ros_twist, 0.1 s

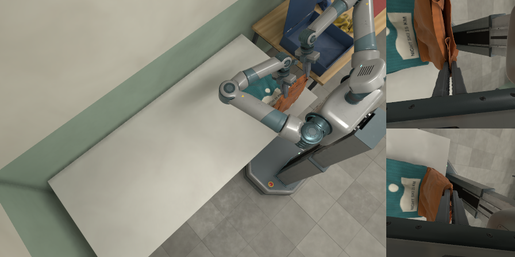R 306 -190 1144, -45 0 -89, -89 2 45, 5. L 306 7 1125, -45 0 -89, -89 1 45, 6. Base. Camera 174 876 2425, 26 -23 -94, -68 -73 -1

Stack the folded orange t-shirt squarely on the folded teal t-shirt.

right_twist: {linear: {x: 0.071, y: 0.000, z: -0.064}, angular: {x: 0.00, y: 0.00, z: 0.00}}
right_gripper: {position: 0.004}
left_twist: {linear: {x: 0.067, y: 0.000, z: -0.062}, angular: {x: 0.00, y: 0.00, z: 0.00}}
left_gripper: {position: 0.005}
cmd_vel: {linear: {x: 0.000, y: 0.000}, angular: {z: 0.00}}
